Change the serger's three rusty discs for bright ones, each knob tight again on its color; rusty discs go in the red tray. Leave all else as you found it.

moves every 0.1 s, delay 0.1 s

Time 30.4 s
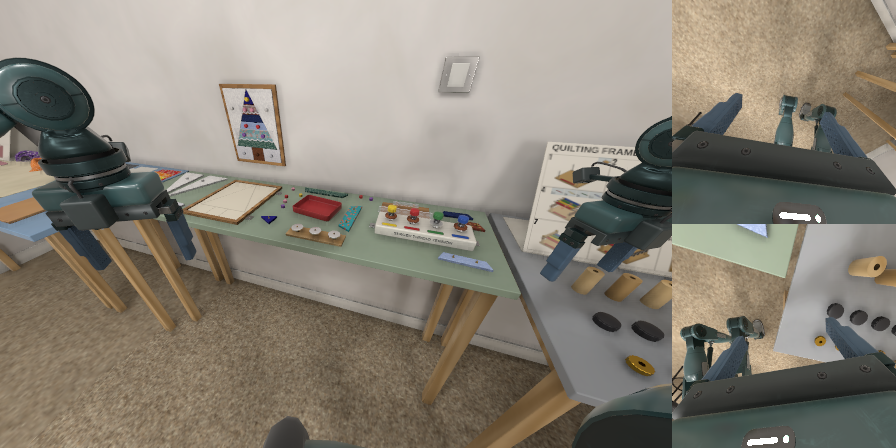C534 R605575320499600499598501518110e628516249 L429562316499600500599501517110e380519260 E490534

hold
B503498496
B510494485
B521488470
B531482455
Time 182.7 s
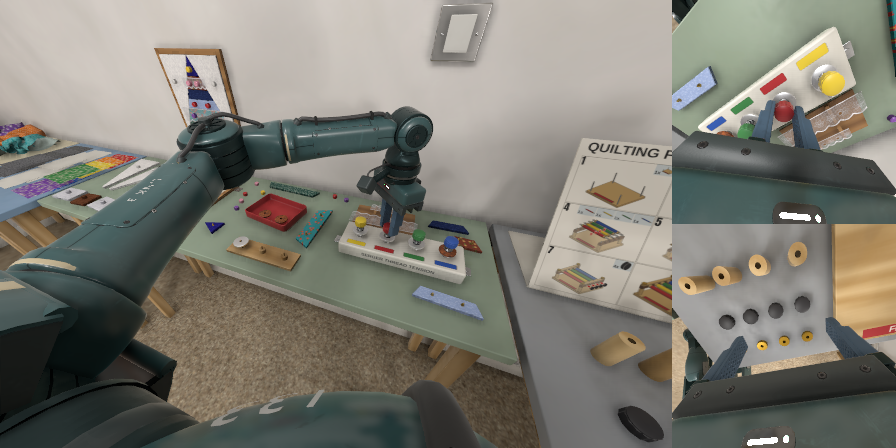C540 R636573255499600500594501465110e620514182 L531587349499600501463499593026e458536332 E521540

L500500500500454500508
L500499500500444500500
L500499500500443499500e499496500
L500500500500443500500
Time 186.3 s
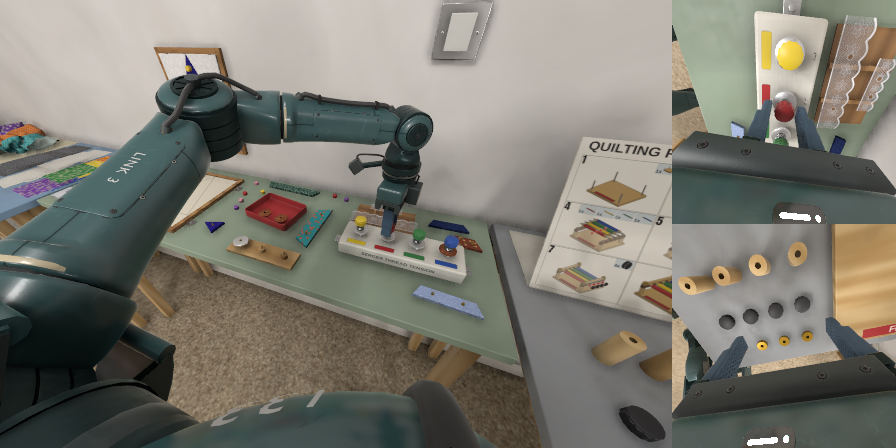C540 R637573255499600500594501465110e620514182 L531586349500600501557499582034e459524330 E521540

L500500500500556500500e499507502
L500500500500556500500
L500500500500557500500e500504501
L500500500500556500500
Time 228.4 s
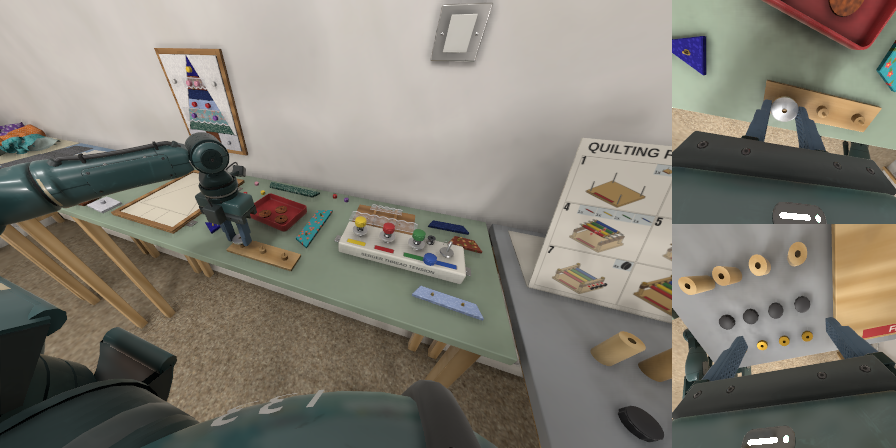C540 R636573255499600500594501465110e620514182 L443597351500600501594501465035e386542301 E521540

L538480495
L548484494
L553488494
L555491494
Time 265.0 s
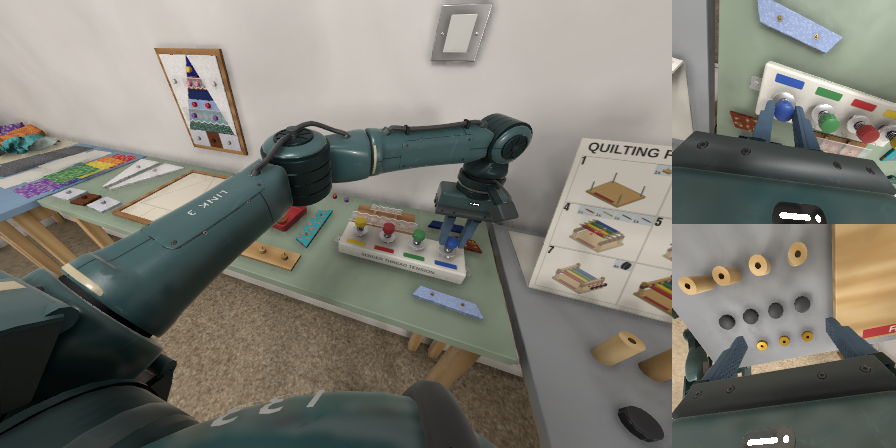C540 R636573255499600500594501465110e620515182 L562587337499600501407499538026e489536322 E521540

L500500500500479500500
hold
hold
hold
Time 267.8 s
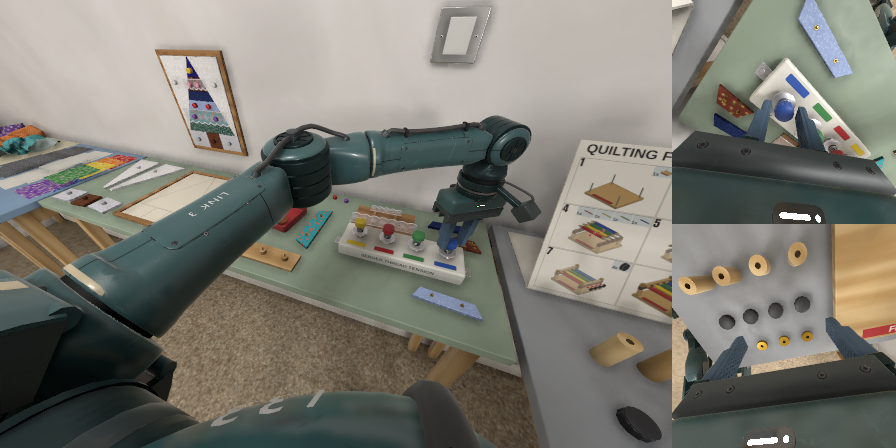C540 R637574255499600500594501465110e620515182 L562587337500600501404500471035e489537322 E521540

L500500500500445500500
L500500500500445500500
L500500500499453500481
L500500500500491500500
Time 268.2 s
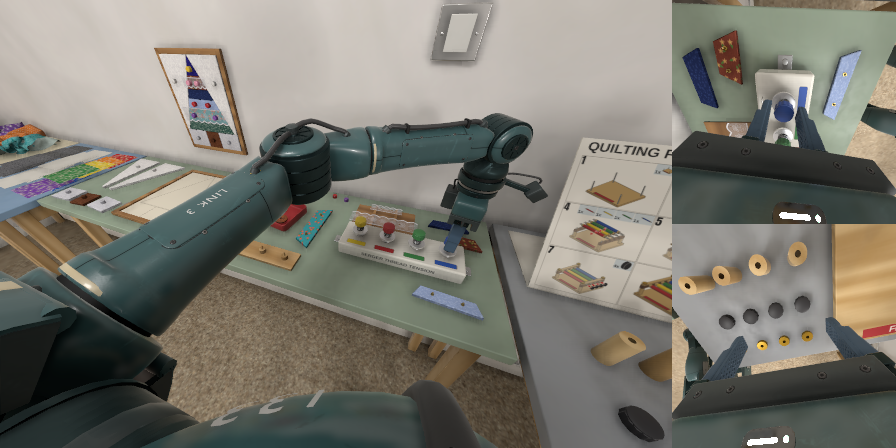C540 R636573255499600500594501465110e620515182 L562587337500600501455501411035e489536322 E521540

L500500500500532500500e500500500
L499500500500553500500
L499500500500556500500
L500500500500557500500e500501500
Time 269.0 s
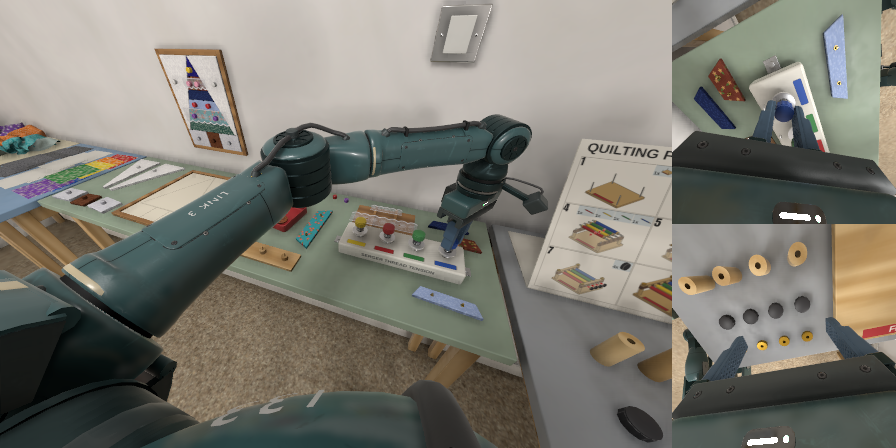C540 R636574255499600500594501465110e620515182 L562587337500600501417500444024e489537322 E521540

hold
L500500500500506500500
L500500500500513500500
L500500500500511500500
hold
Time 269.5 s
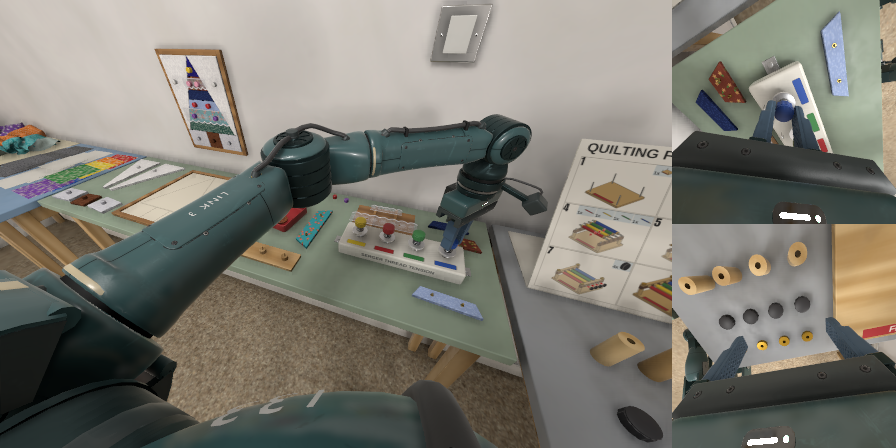C540 R636574255499600500594501465110e620515182 L562587337500600500413500451024e489537322 E521540

hold
L500500500500502500510
hold
hold
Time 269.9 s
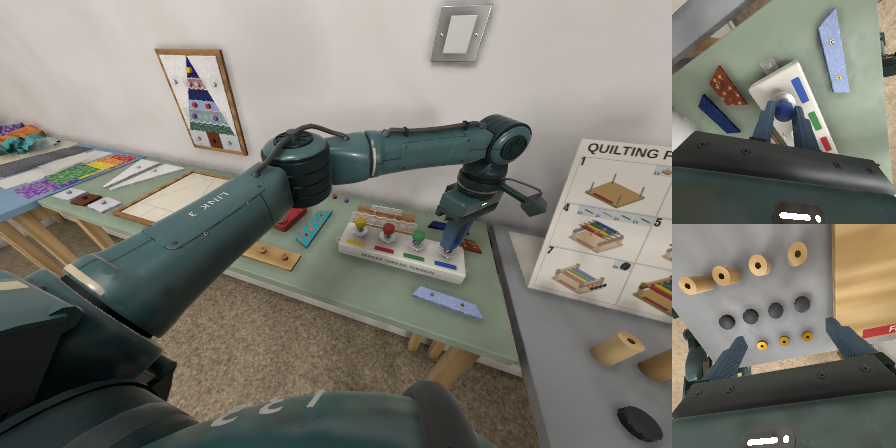C540 R636574255499600500594501465110e620515182 L562587337500600500411500454029e489537322 E521540

hold
L500499500
L500494500
L500487500
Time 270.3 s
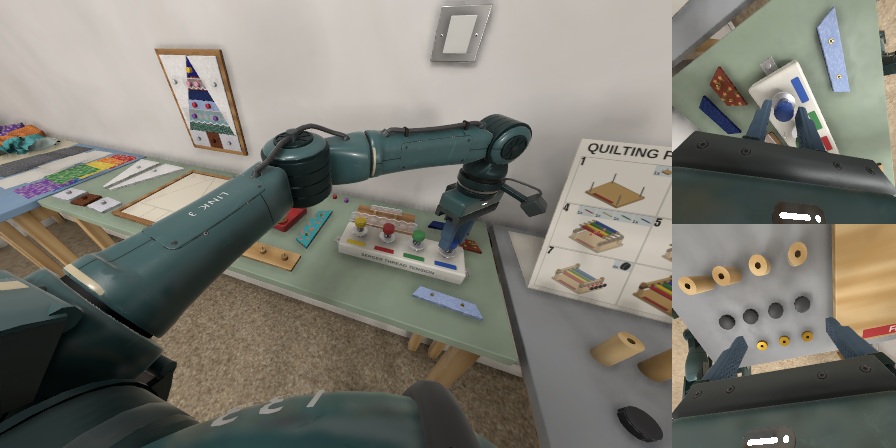C540 R636574255499600500594501465110e620515182 L562587337499600500411500455034e489537322 E521540

L499478499
L497470498500500500536
L493462496
L488458492e490477501
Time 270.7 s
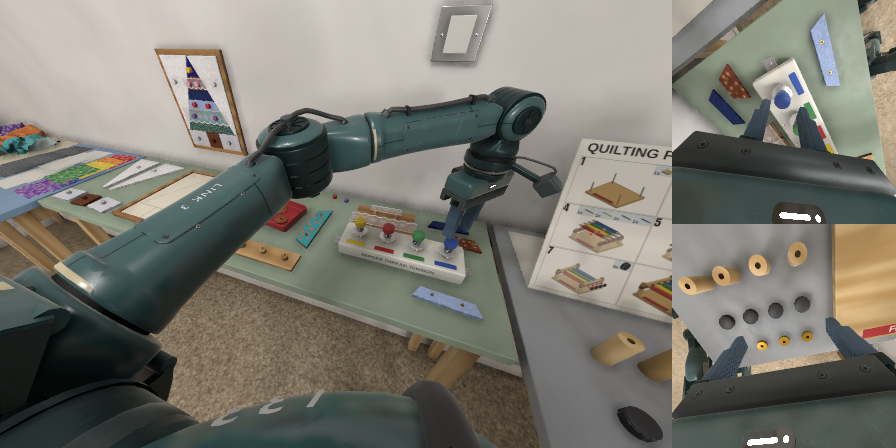C540 R636574255499600500594501465110e620515182 L561576336500600500411500455042e488533321 E521540

L482459487e483475503
L477465483
L473473481
L473480480e473486507
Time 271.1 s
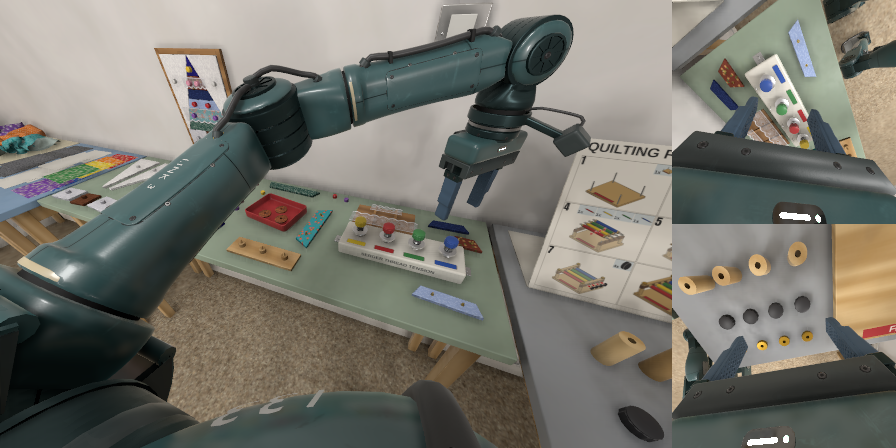C540 R636573255499600500594501465110e620515182 L553559330500600501411500455070e481523323 E521540

L477487483e476482503
L483492487
L491497493
L497499498
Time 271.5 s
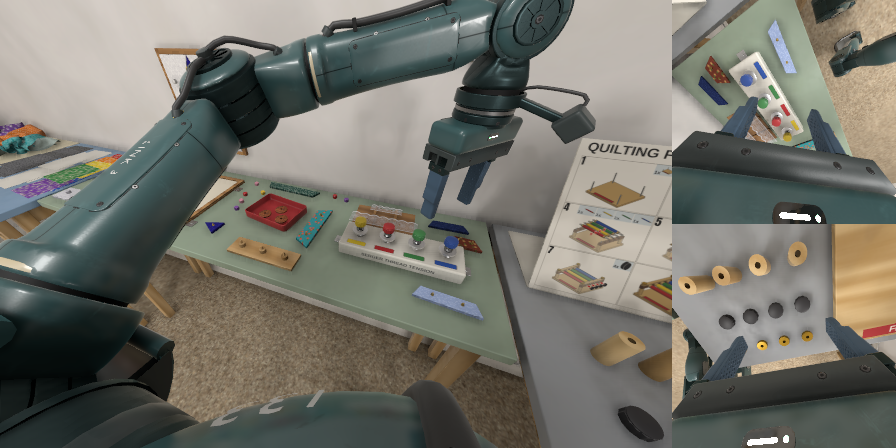C540 R636573255499600500594501465110e620515182 L544554324500600501411500455070e471517325 E521540

hold
hold
hold
hold
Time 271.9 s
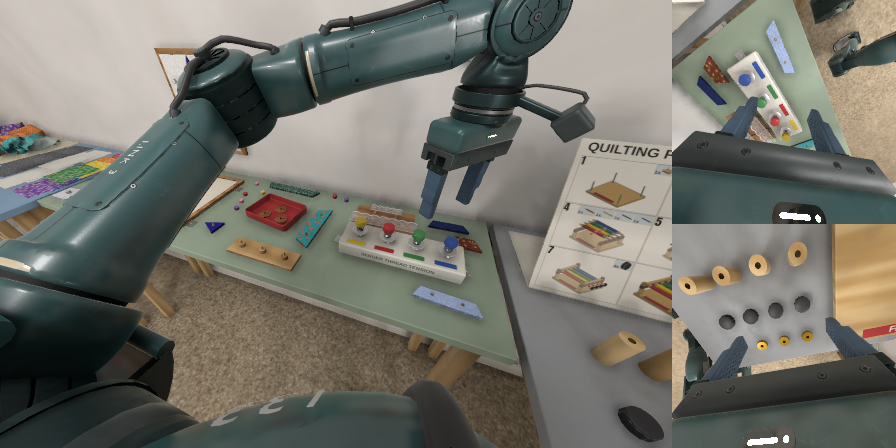C540 R636573255499600500594501465110e620515182 L544554324500600500411500455070e471517325 E521540

hold
hold
hold
hold
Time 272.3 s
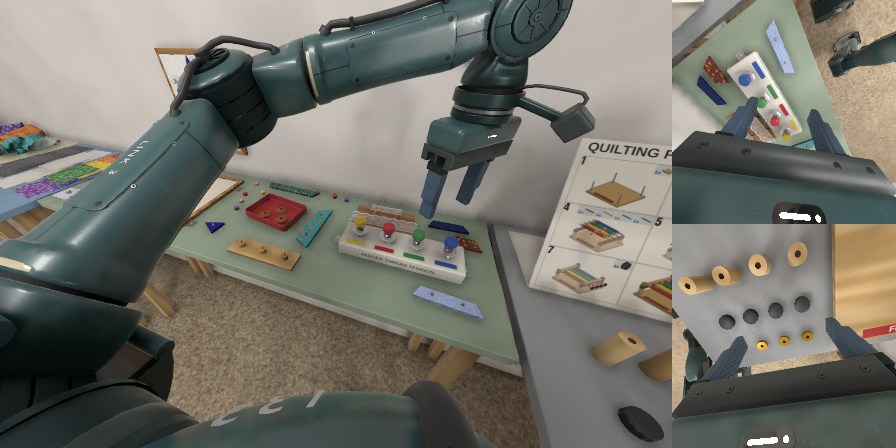C540 R636573255499600500594501465110e620515182 L544554324500600500411500455070e471517325 E521540

hold
hold
hold
hold
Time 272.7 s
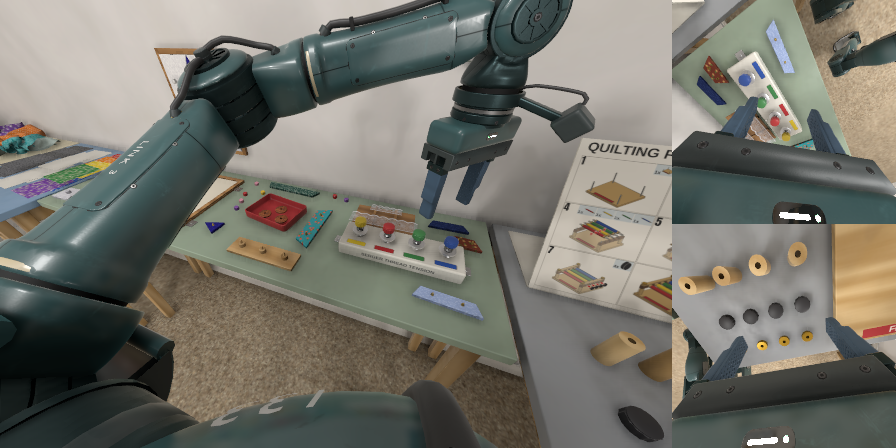C540 R636573255499600500594501465110e620515182 L544554324500600500411500455070e471517325 E521540

done
